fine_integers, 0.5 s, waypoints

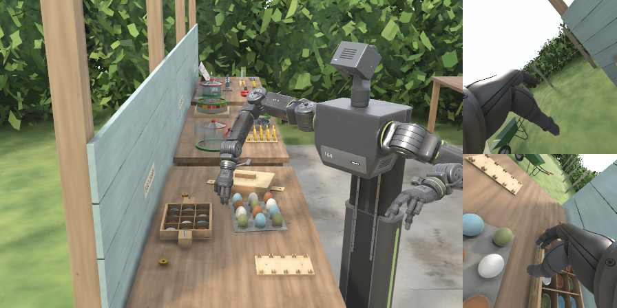R 349 -368 104, 1 -1 -100, 83 56 0, 43, tips 12 12 104, 20 67 105, 5 67 105, -9 34 55, -18 32 50. L 420 399 322, 57 -5 -82, -81 8 -57, 81, tips 13 11 103, 20 -89 104, 5 -90 105, -8 -34 56, -18 -32 50. Base. Camera 1494 976 882, -62 -72 -32, -76 65 0
34905,-36800,10431,14603,27634,-68,4311,1223,1155,10428,2007,6719,10522,513,6734,10518,-863,3356,5502,-1806,3240,4989,41959,39947,32180,-17932,19660,-6211,8060,1271,1061,10322,1968,-8902,10426,547,-8953,10524,-827,-3376,5562,-1776,-3232,5047,0,0,0

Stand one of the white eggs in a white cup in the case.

28880,-34957,7760,16228,26858,8,5432,1220,590,10429,2009,7292,10525,515,7303,10518,-867,3313,5426,-1780,3242,4996,41882,39971,32184,-17934,19659,-6217,8060,1265,1035,10330,1974,-8905,10425,552,-8955,10524,-831,-3382,5559,-1710,-3229,5079,-2,1,1
